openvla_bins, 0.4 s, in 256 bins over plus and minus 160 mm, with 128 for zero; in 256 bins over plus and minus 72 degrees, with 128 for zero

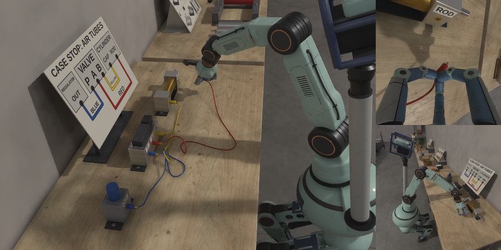R 63 -204 1551, -14 35 93, 60 -71 36, 2, tips 0 -11 132, 5 2 128, -8 7 132. Base. Camera 856, -6 -79 -61

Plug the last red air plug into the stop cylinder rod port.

117 119 129 120 88 98 0 128 131 126 124 126 125 132 125 125 128 128 128
